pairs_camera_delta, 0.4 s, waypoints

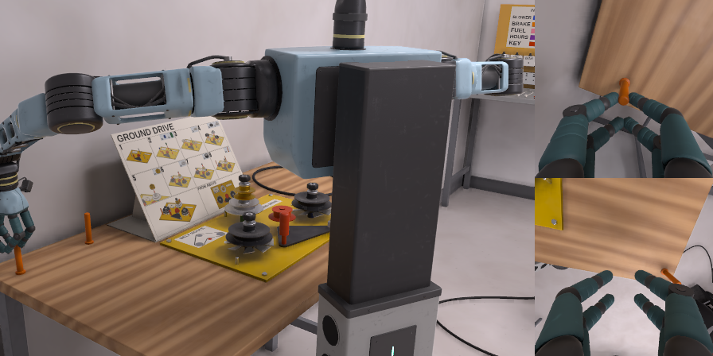R 424 -71 1719, -2 95 30, 39 -26 88, 28, tips 19 -22 131, 19 22 131, -19 22 131, -19 -21 131. L -566 148 1250, -2 95 30, 98 8 -20, 9, tips 19 12 130, 19 -13 131, -19 -7 128, -19 6 128. Base. Camera 608, 2 -95 -30

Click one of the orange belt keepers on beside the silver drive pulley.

R: position x=+0 y=+0 z=+0 rotation rx=+0.3 ry=-0.4 rz=-0.1 grip=-1 thumb thumb_x=+0 thumb_y=+0 thumb_z=+0 index index_x=+0 index_y=+0 index_z=+0 middle middle_x=+0 middle_y=+0 middle_z=+0 ring ring_x=+0 ring_y=-1 ring_z=+0 | L: position x=+20 y=-38 z=-6 rotation rx=+0.2 ry=-0.3 rz=+0.0 grip=-9 thumb thumb_x=+0 thumb_y=-6 thumb_z=-2 index index_x=+0 index_y=+12 index_z=-5 middle middle_x=+0 middle_y=+4 middle_z=-2 ring ring_x=+0 ring_y=-4 ring_z=-2 | base forward=+0 left=+0 turn_left=+0.0
